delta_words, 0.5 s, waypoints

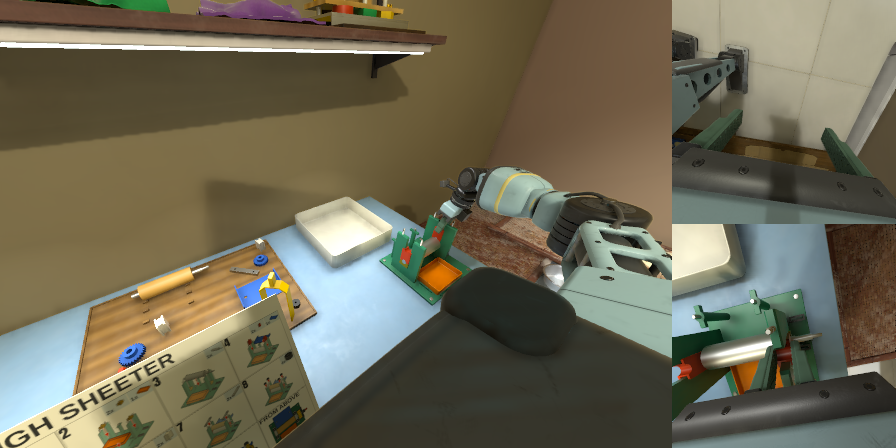R 375 484 635, -15 97 17, 82 3 57, 20. L -255 1025 -287, 1 100 0, -83 0 -55, 110. Base. Camera 1442, 0 59 81, 100 0 0

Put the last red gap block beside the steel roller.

R down 5 ccw 1 tipleft 1 close 8 L right 0 B500500500
